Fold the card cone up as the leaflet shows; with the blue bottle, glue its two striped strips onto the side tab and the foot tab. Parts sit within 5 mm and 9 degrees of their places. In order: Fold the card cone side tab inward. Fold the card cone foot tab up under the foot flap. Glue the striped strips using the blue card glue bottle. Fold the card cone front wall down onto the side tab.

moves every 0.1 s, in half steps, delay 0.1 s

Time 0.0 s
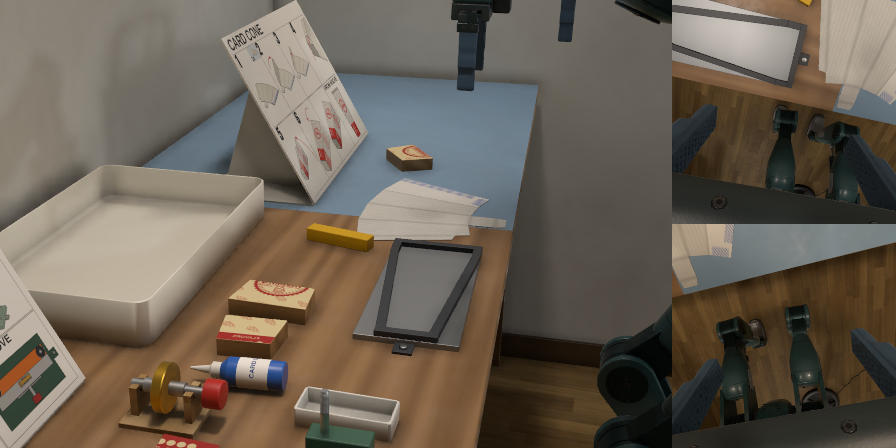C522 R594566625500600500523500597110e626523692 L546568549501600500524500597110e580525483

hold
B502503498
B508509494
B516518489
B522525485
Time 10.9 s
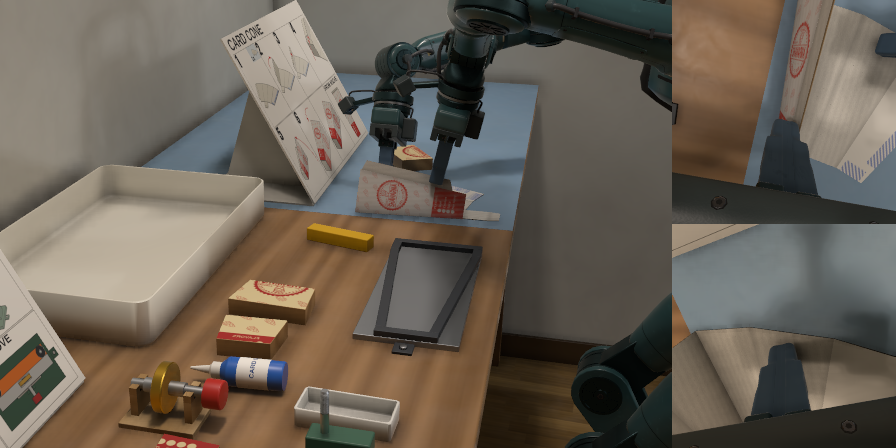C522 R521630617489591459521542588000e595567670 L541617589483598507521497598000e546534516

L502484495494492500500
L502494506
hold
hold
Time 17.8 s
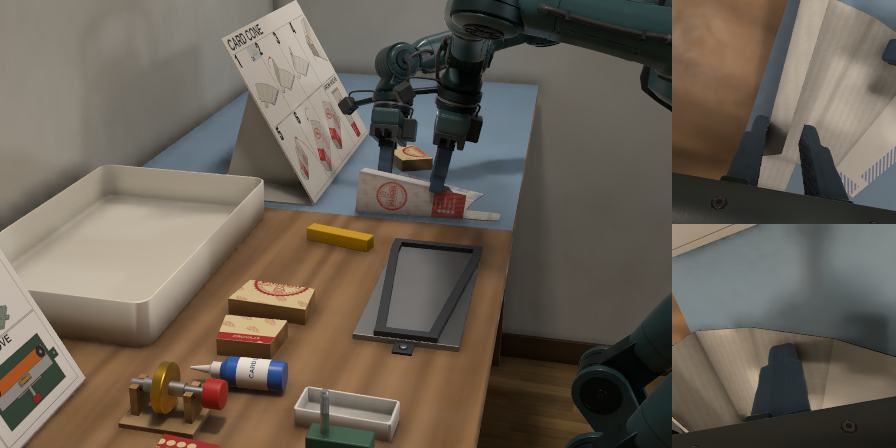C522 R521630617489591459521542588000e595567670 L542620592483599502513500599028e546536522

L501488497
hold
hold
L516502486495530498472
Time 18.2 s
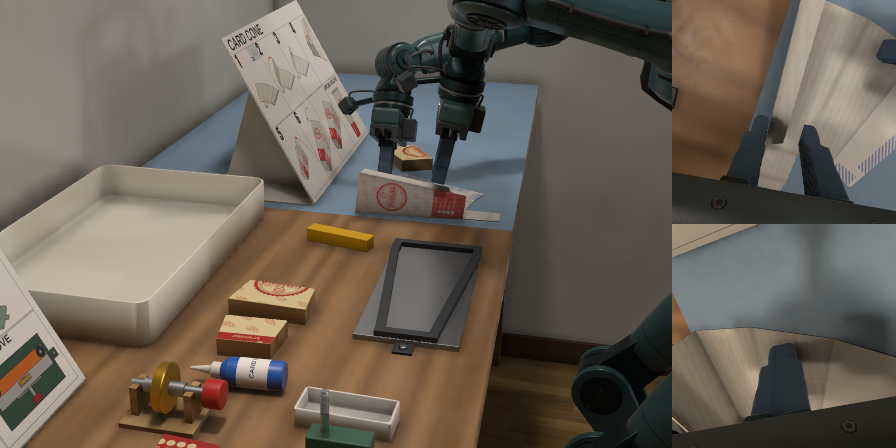C522 R521630617489591459521542588000e595567670 L542617592483599502513500599028e547533521

L533504474490560495500
L548502462487574494500e500492470
L553504458487574494500
L559510463489572493500
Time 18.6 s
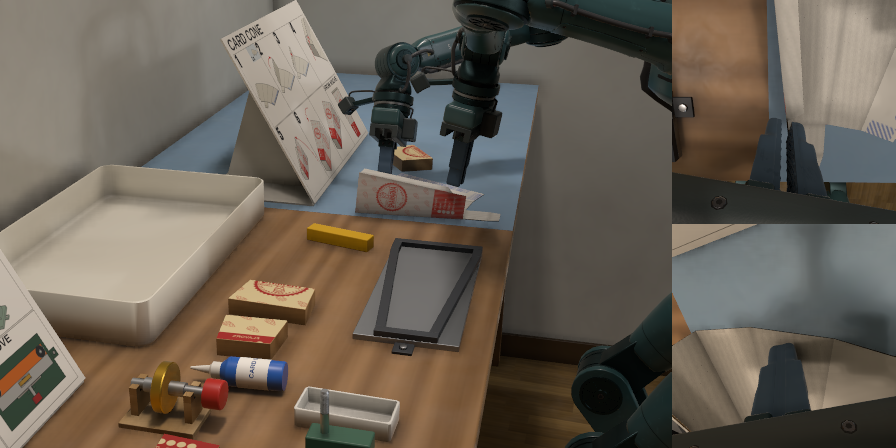C522 R521630617489591459521542588000e595567670 L550617586487599502551505586003e547533517

L564518476489574493500
L562530496491574492500e498510520
L558538514491574492500e497518539
L552544529493574492500e496530550
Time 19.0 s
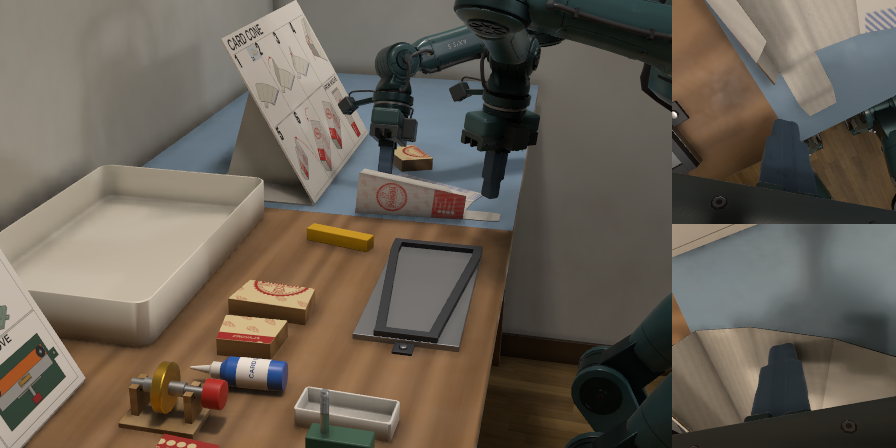C522 R521630617489591459521542588000e595568670 L563621582493600501588506548000e546534516

L546544535495574491500e499532553
L536536530496574493500e500530542
L524528521497568492500e501524529
L513524513499544496500e500520517
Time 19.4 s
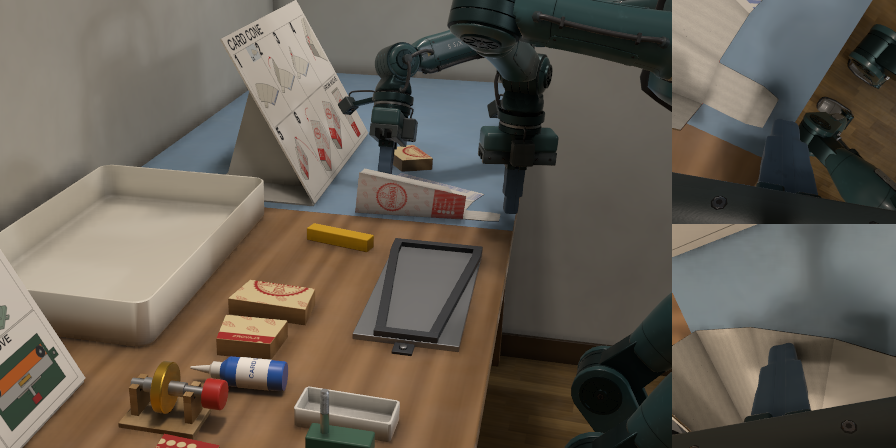C522 R521630617489591459521543588000e595567670 L572629588498600500600502496000e546540526

L506522504e499516509
L500514500e499508503
hold
hold
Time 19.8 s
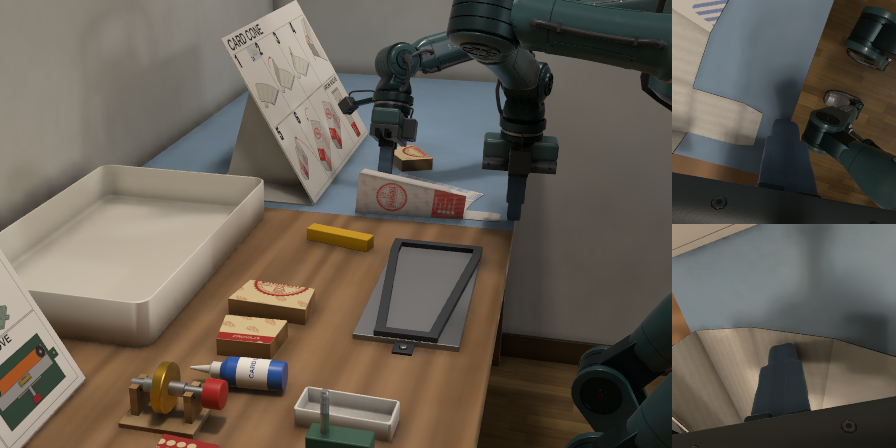C522 R521630617489591459521542588000e595567670 L573632590499600500599501483000e546543528

hold
L485504501
L475500502
L475500502
L489500499500500500500
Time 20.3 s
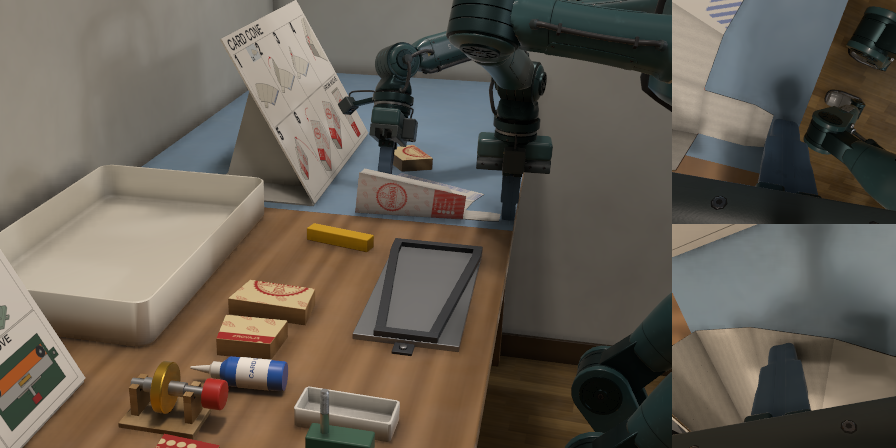C522 R521630617489591459521542588000e595568670 L570632590500600500599500483000e546543527

hold
hold
L496500501
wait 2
L496498501502498499500
L496496501506498500500
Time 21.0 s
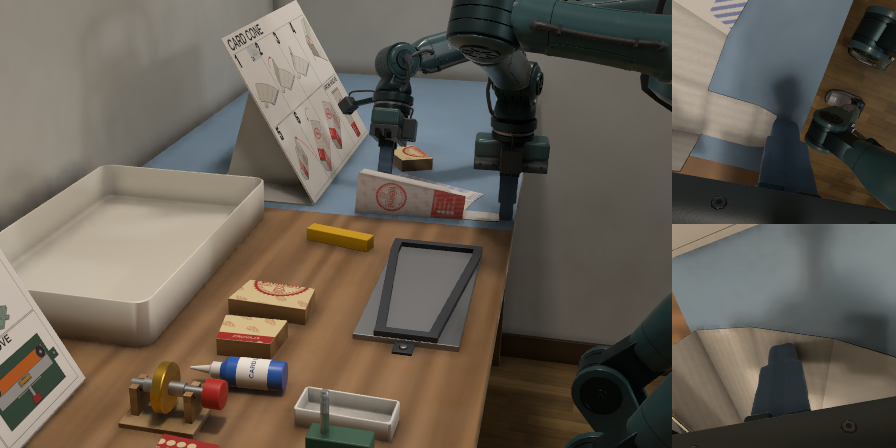C522 R521630617489591459521543588000e595568670 L570632590501600500599499483000e546543527

L494494502515500501500
L494492502526500502500
L494492502532500502500
L494490502533502504500
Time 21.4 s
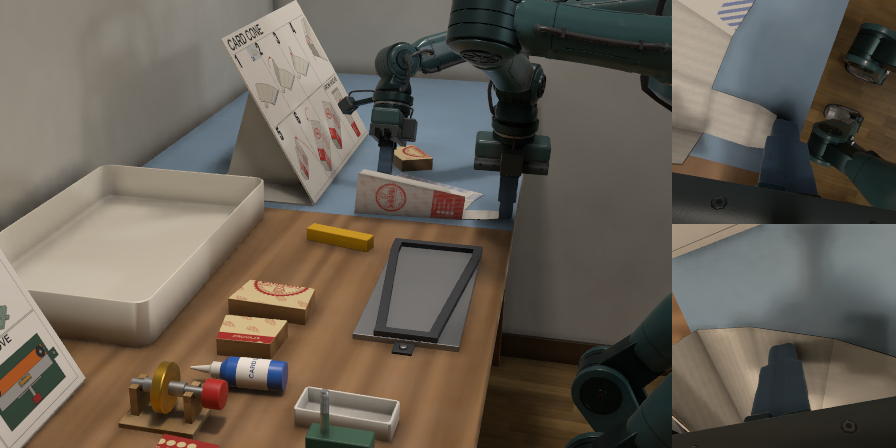C522 R521630617489590459521543588000e595568670 L570631590500599513598502483000e545543522

L492488503524512509500
L490484501514522516500
L488482502508522525500e504474499
L486478503506516530500e506472511
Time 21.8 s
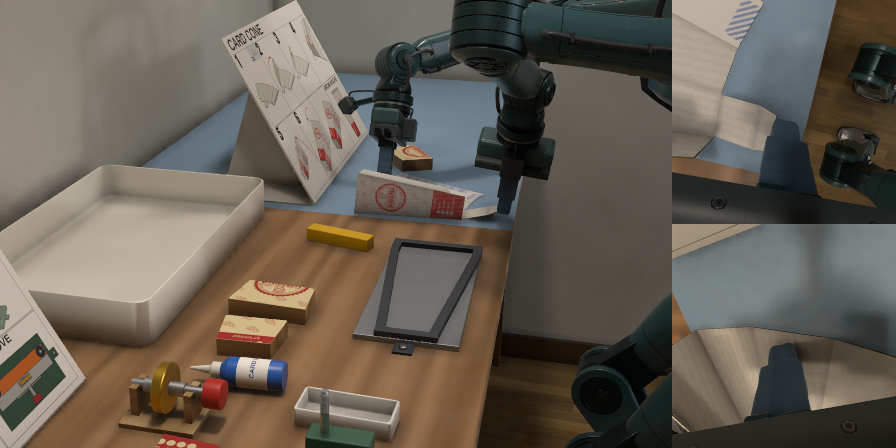C522 R521630617489590459521543588000e595567670 L569629590495596527596513473000e544543513

L480476505501506534500
L475476507496496533500
L477482508494488525500
L481488506493486517500
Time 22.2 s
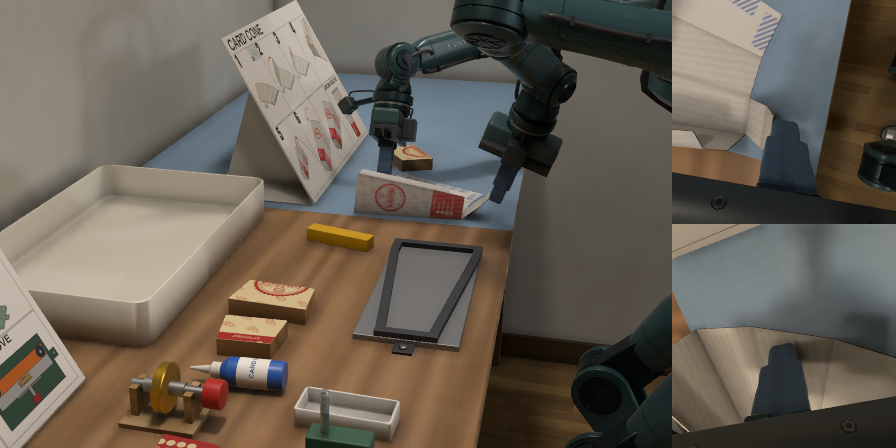C522 R521630617489590459521543588000e595568670 L565624591475593527590533471000e545538517

L485494505494486513500
L482496504494486513500
L479500505487486511500
L473504507479488507500
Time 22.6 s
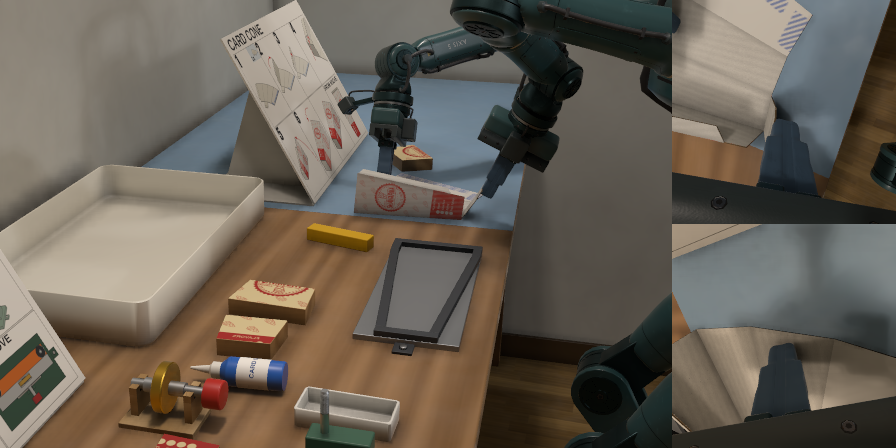C522 R521630617489591459521543588000e595568670 L561623591463591519589540478000e546536524

L469506508479490505500
L469508508484494503500
L471510508491496499500
L470516506495498491500
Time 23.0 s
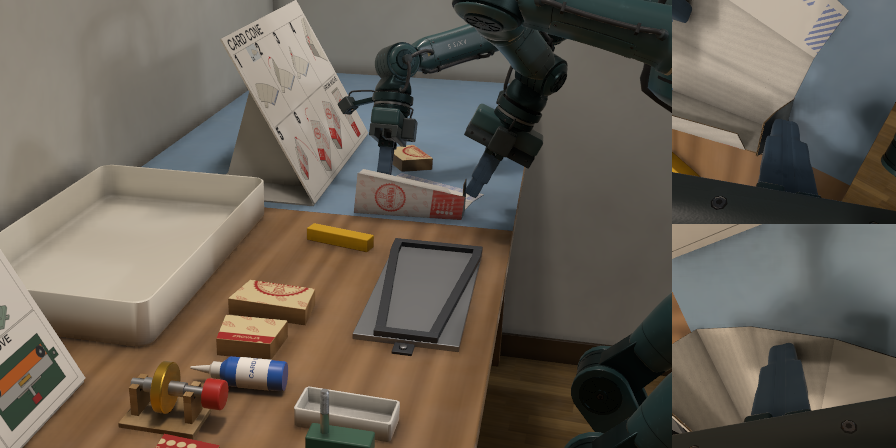C522 R521630617489590459521543588000e595568670 L555624593460591505589540478000e548536532

L472516505496500482500
L475520507496500476500
L479524505495500472500e493522492
L484524503493500475500
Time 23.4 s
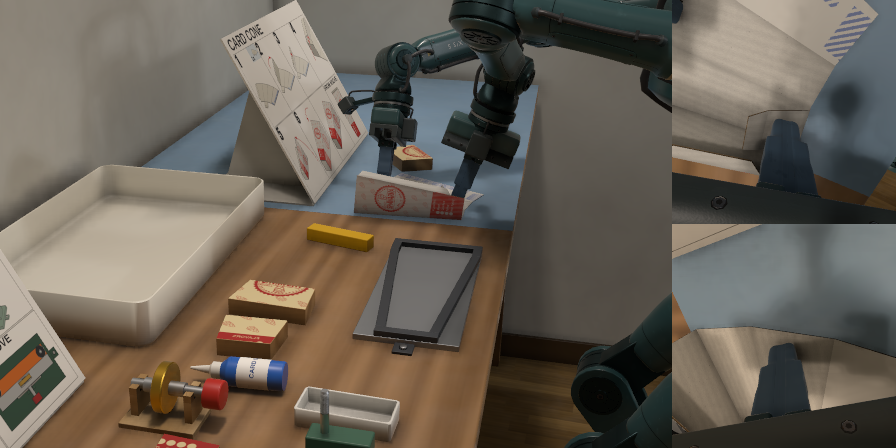C522 R521630617489591459521542588000e595568670 L550628594472596501594527477000e547539530

L492514501497500484500
L498504501
L503488501501502496500
L506472500501502491500
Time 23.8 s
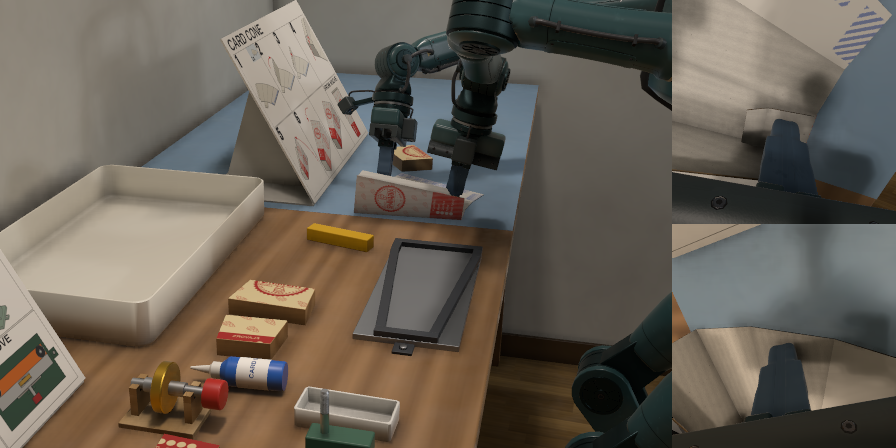C522 R521630617489590459521543588000e595567670 L548630595482598499596517477000e546542529

L514462497504500486500
L520458495504500482500
L529460492500500481500
L533466491499500484500
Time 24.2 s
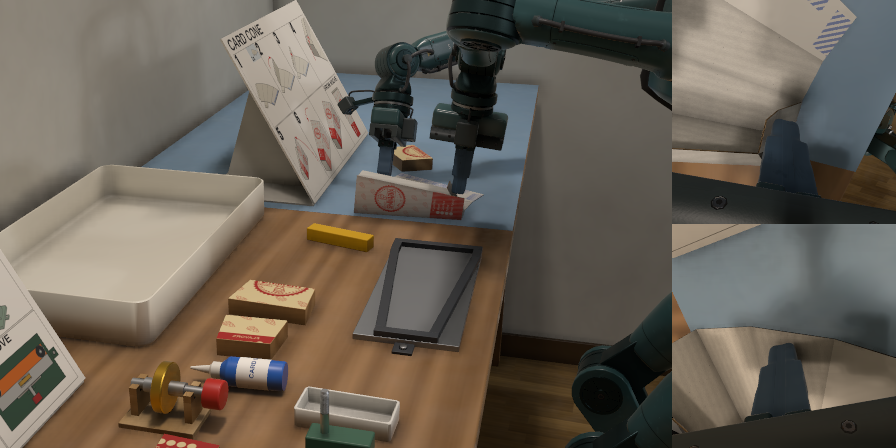C522 R521630617489590459521543588000e595567670 L552622594493600502597507476000e545540524

L527472493499500490500
L514476497498500494522
L500486500
L492496503499500498500
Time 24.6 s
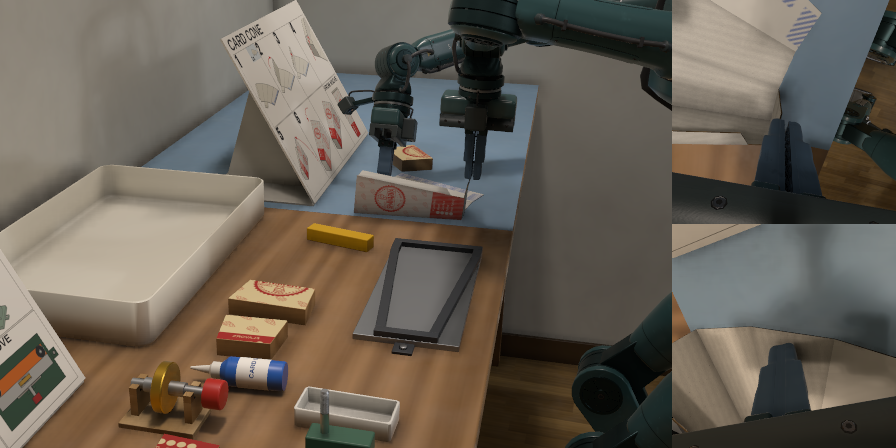C522 R521630617489590459521543588000e595567670 L556616593499600500597501476007e546538522

hold
hold
hold
L499520498502502512500e502496506
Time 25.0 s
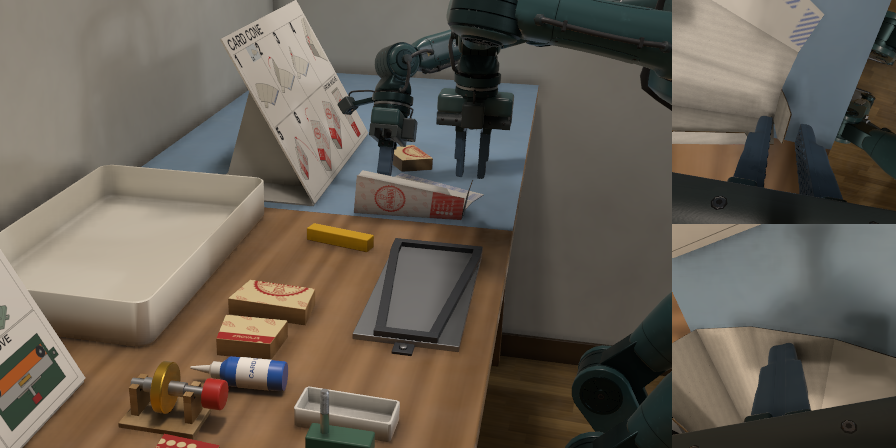C522 R521630617489590459521543588000e595567670 L555616593500600500597500476022e546539522

L499538496505504521478e503494508
L501530496
L499510498502500506500
hold
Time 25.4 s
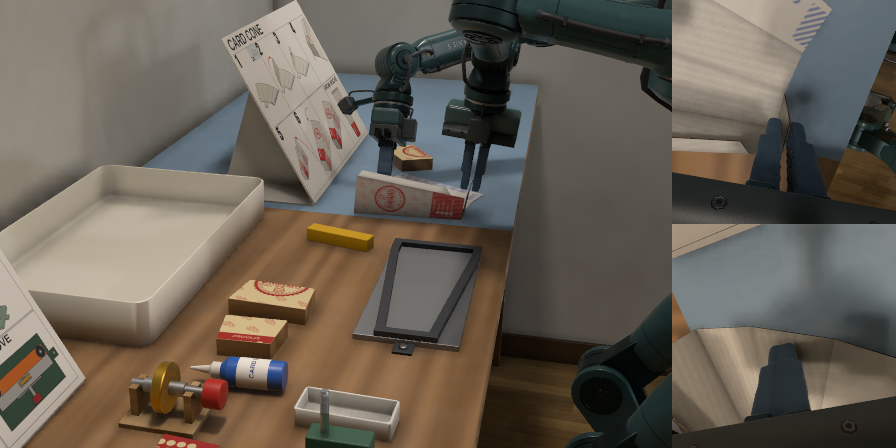C522 R521630617489591459521543588000e595567670 L555621593490599503596510475001e546538523

L499502498499500498500
L503502497495500485500
L508504497492500471500
L509504497490500463500
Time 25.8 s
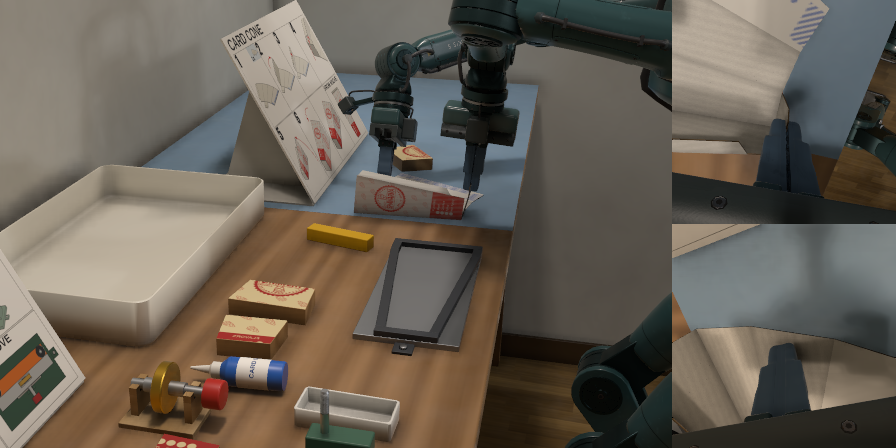C522 R521630617489590459521543588000e595567670 L556621592497600501597503474000e546539523

L509506497489500462500
L510506499489500462500
L510504499491498463500
L506504500492498471500e500524513
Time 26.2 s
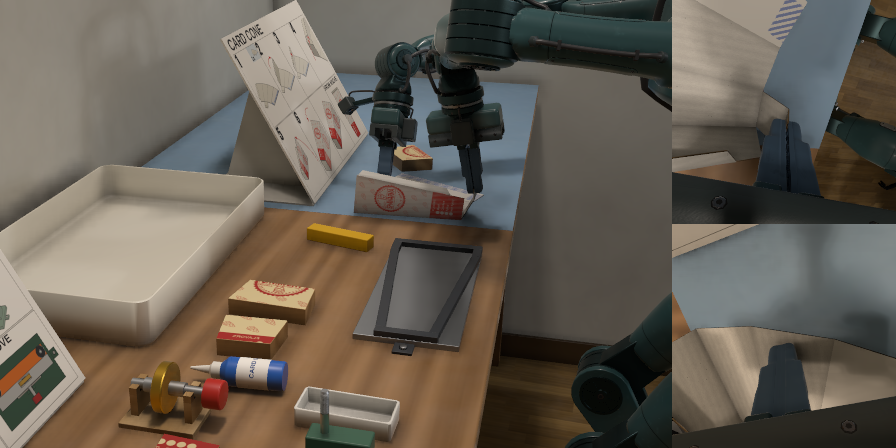C522 R521630617489590459521543588000e595567670 L558622592524597494594475475000e545546523

L504504499494500477500
L502502499495500479500
L502502499495500480500
L492496503498500494500
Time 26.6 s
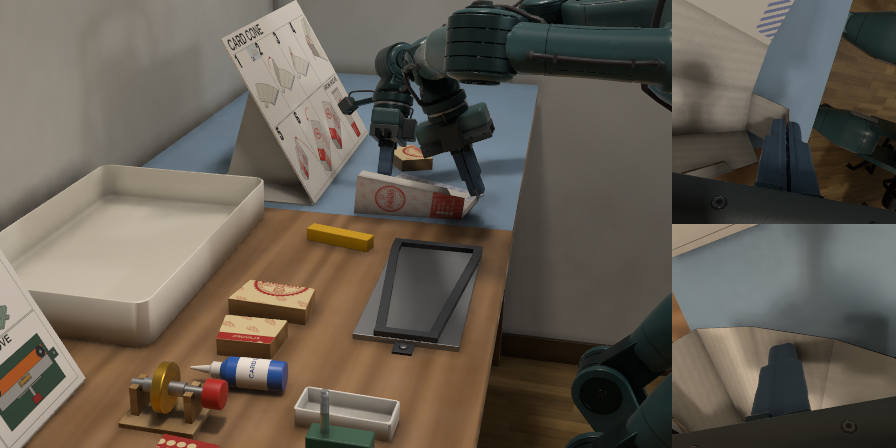C522 R521630617489590459521543588000e595567670 L558623592542590489587457477000e545552526

L485494505501500510500
L479492505505498520500
L479496505507500521517
L484498503505500515500
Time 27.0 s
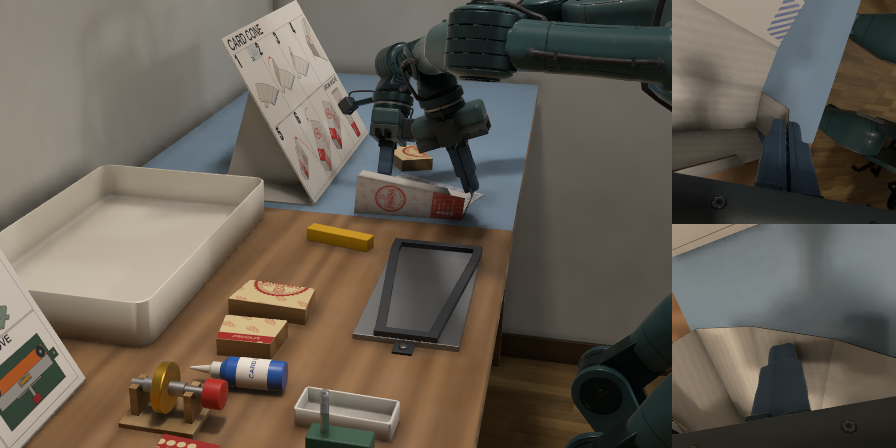C522 R521630617489590459521543588000e595567670 L556621592534594491591465476001e545550526

hold
hold
L500498500
L500492500503500508500
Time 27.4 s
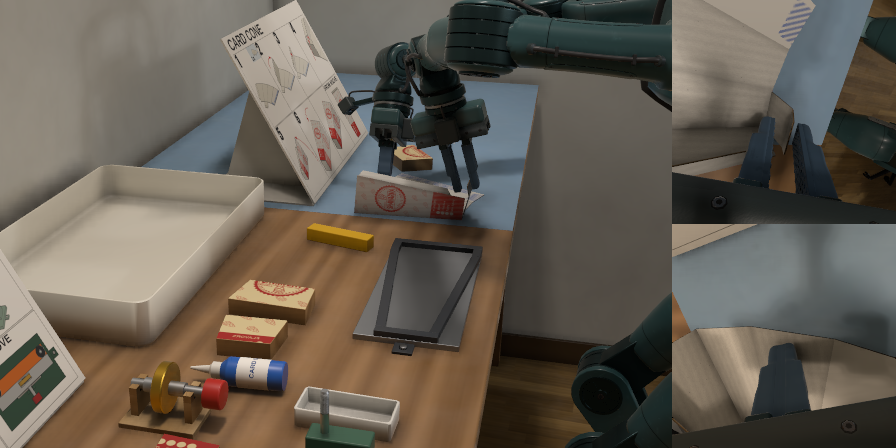C522 R521630617489590459521543588000e595568670 L554621593530595492592469476018e545549525

L500486500503500516500e502470493
L498482501505500521500
L500484500505500521500
L506490498505500520500
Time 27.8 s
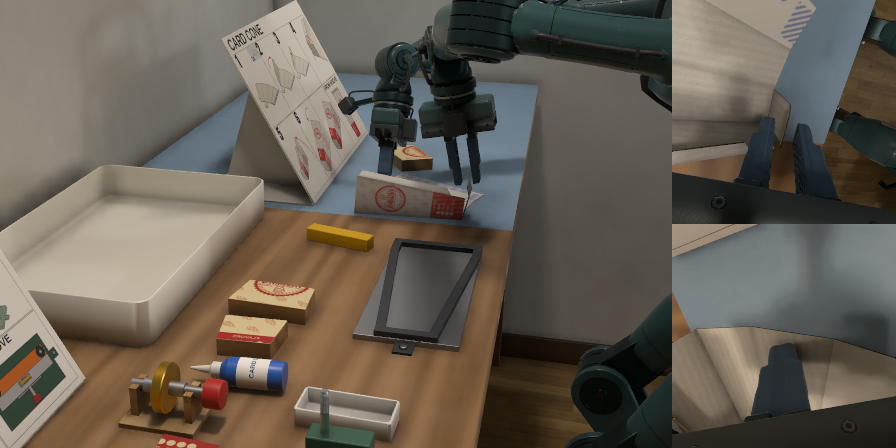C522 R521630617489590459521543588000e595568670 L554618593518598495595481475018e545544523

L512496498505500520500
L514498497505500521500
L513498495506500519500
L509498497504500511500
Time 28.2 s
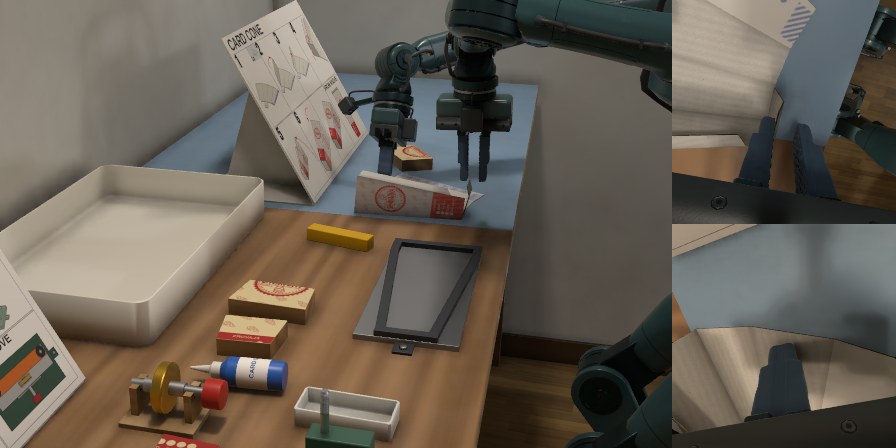C522 R521630617489590459521543588000e595568670 L557617592503600499597496474018e546539522

hold
hold
hold
L502502499
L506504500
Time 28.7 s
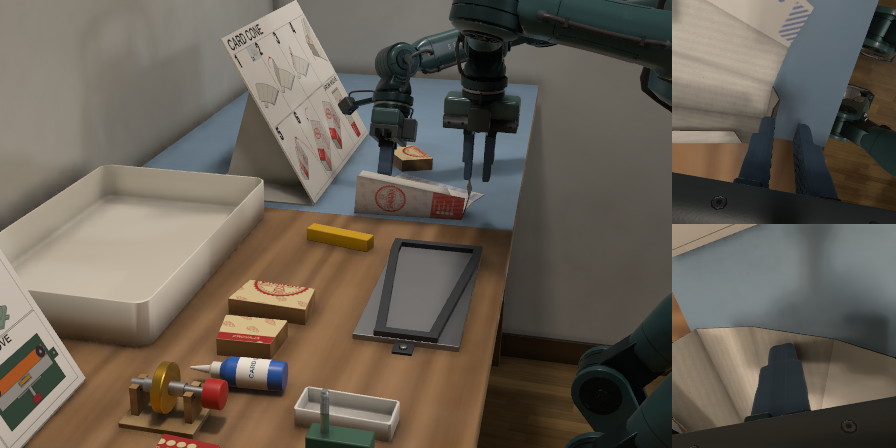C522 R521630617489590459521543588000e595568670 L558617592500600500597500475018e546537522

L504508499
L502512499
L496514501
L494514502
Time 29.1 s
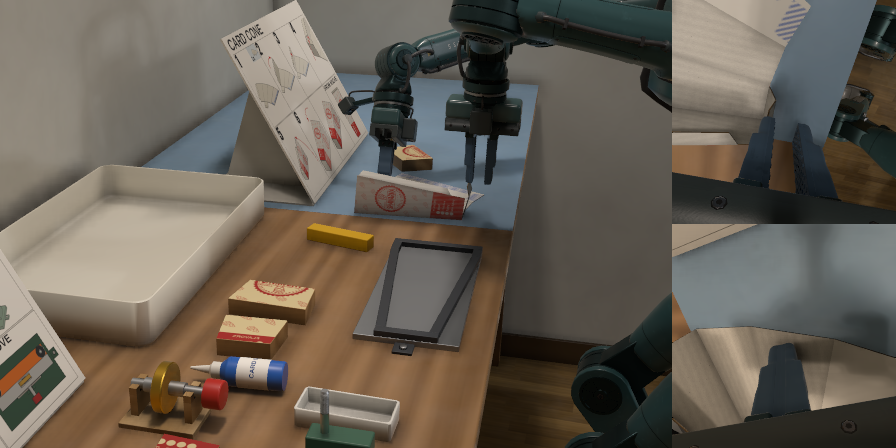C522 R521630617489590459521543588000e595568670 L558618591500600500597500475018e546538522

L491516503
L489518504
L489518504
L488518502500500500495
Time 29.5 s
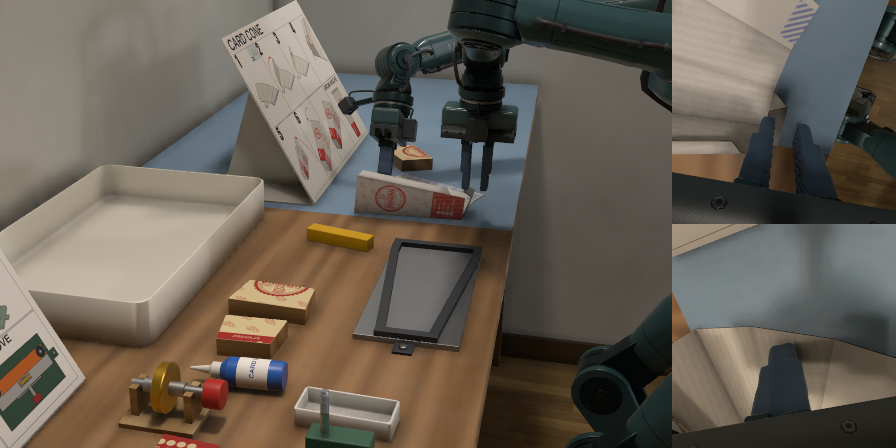C522 R521630617489590459521543588000e595568670 L557621592500600500597500475018e545540523

L486518503e500504506
L484520503
L489518504
L496518501
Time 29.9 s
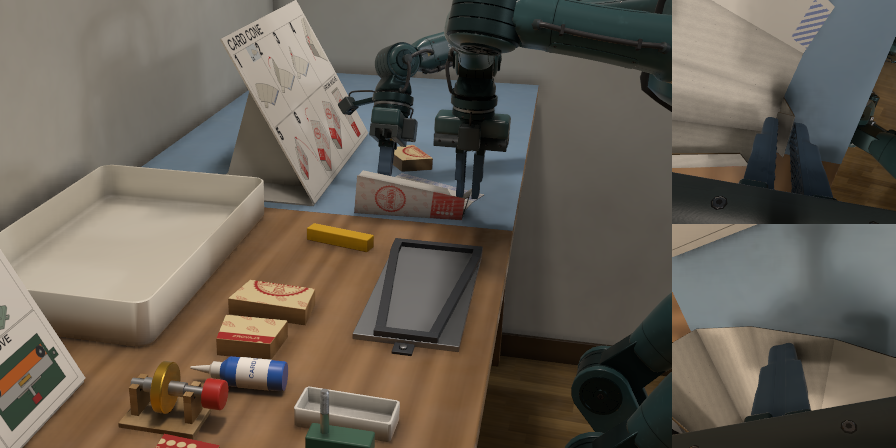C522 R521630617489590459521543588000e595568670 L554625593500600500597500474013e545542524

L502510499500500500497
L502504499500500500496
hold
L498500501500500500521
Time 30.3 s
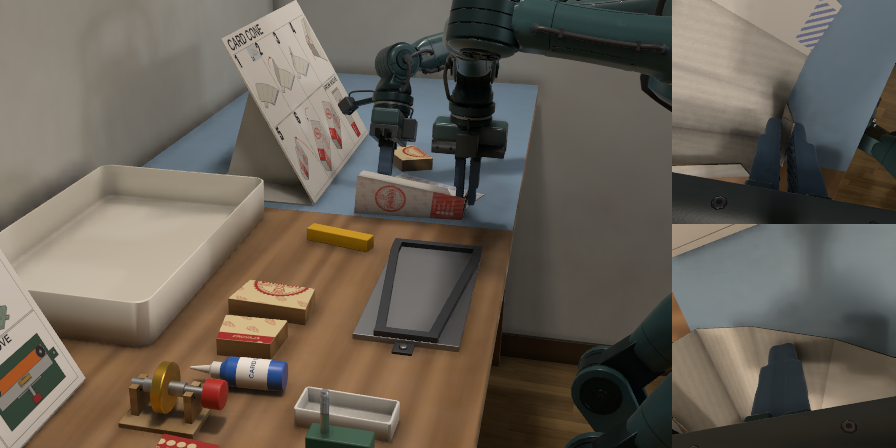C522 R521630617489590459521543588000e595568670 L554627593500600500597500474008e545543524

L494500502
L492498503
L491496503
L491494503
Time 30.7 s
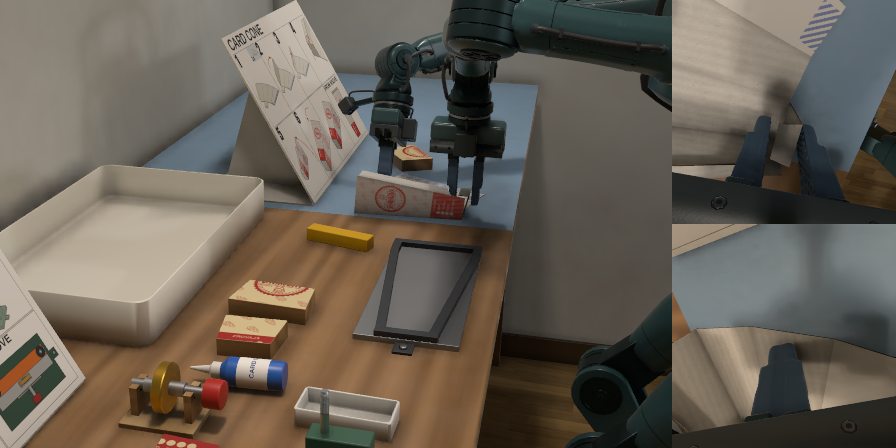C522 R521630617489590459521543588000e595568670 L553627593500600500597500474029e545543524

L490490501
L490484501
L496470501
L504460501
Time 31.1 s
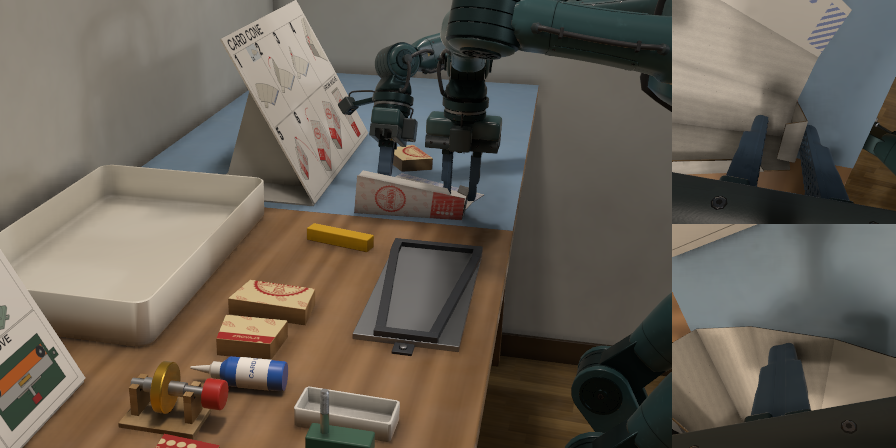C522 R521630617489590459521543588000e595568670 L551625593500600500597500474029e545542524

L506470498
hold
L500500500
hold
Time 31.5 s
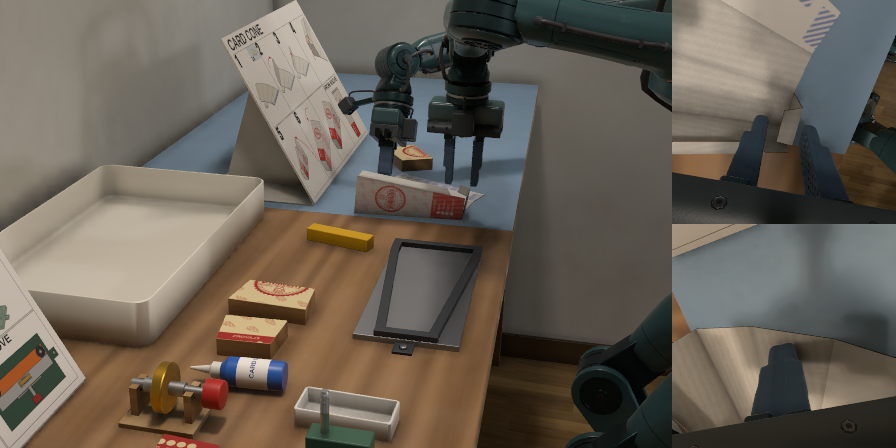C522 R521630617489590459521543588000e595568670 L552619593500600500597500474029e545540522

hold
hold
R502496499 L496468495500486500529
R505484502501502497540 L488440483501472502500e505460473
